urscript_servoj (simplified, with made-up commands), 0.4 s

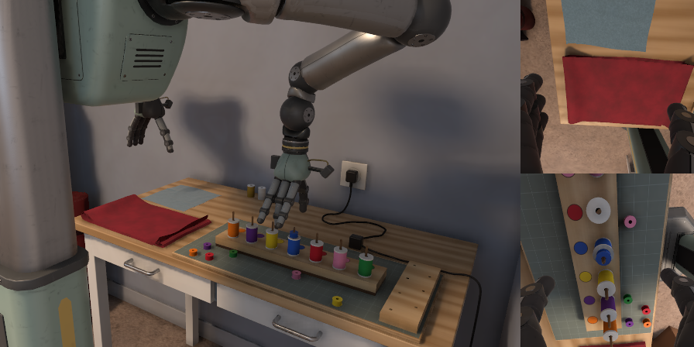R joints 86 45 -115 118 -68 -14 -21, 396 -218 138, -4 -1 -100, -100 -3 4, 114, tips 0 -67 145, 23 103 129, 0 65 147, -23 102 129. L joints 102 55 -120 108 -68 0 -128, 480 319 213, 0 0 -100, 0 -100 0, 126, tips 0 76 145, 23 -74 147, 0 -74 147, -23 -74 147. Torso joints 825. Base. Camera -423 -632 501, 82 50 -28, 53 -85 3
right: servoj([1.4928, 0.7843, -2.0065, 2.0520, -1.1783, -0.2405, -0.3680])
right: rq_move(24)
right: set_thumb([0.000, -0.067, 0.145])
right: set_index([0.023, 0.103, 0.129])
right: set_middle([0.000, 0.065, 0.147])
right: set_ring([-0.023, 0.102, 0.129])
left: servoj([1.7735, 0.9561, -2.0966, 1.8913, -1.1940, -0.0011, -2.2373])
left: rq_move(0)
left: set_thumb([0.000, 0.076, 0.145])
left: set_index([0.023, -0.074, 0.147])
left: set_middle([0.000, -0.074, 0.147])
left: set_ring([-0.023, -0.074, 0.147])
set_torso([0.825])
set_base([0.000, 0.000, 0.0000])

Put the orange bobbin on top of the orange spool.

right: servoj([1.4945, 0.7192, -2.0151, 2.0881, -1.1744, -0.2587, -0.3068])
right: rq_move(78)
right: set_thumb([0.000, -0.056, 0.145])
right: set_index([0.023, 0.102, 0.129])
right: set_middle([0.000, 0.047, 0.147])
right: set_ring([-0.023, 0.102, 0.130])
left: servoj([1.7746, 0.9565, -2.0962, 1.8922, -1.1951, -0.0005, -2.2367])
set_base([0.000, 0.000, 0.0002])
